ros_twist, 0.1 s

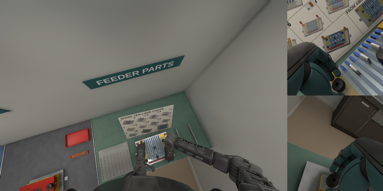R 73 -200 61, -1 0 -100, -100 -4 1, 32, tips 15 24 124, 23 70 126, 6 70 125, -10 40 66. L 110 8 61, 1 0 -100, -100 -4 -1, 31, tips 15 -24 124, 24 -70 126, 6 -70 125, -10 -41 65. Base. Head 0 69. Camera 216 0 992, 36 0 -93, 0 -100 0

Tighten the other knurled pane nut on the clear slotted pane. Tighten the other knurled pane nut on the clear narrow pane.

right_twist: {linear: {x: 0.000, y: 0.000, z: 0.000}, angular: {x: 0.00, y: 0.00, z: 0.00}}
right_gripper: {position: 0.032}
right_thumb: {thumb_x: 0.000, thumb_y: 0.000, thumb_z: 0.000}
right_index: {index_x: 0.000, index_y: 0.000, index_z: 0.000}
right_middle: {middle_x: 0.000, middle_y: 0.000, middle_z: 0.000}
right_ring: {ring_x: 0.000, ring_y: 0.000, ring_z: 0.000}
left_twist: {linear: {x: 0.000, y: 0.000, z: 0.000}, angular: {x: 0.00, y: 0.00, z: 0.00}}
left_gripper: {position: 0.031}
left_thumb: {thumb_x: 0.000, thumb_y: 0.000, thumb_z: 0.000}
left_index: {index_x: 0.000, index_y: 0.000, index_z: 0.000}
left_middle: {middle_x: 0.000, middle_y: 0.000, middle_z: 0.000}
left_ring: {ring_x: 0.000, ring_y: 0.000, ring_z: 0.000}
cmd_vel: {linear: {x: 0.000, y: 0.000}, angular: {z: 0.00}}
head: {pan: 0.00, tilt: 0.00}
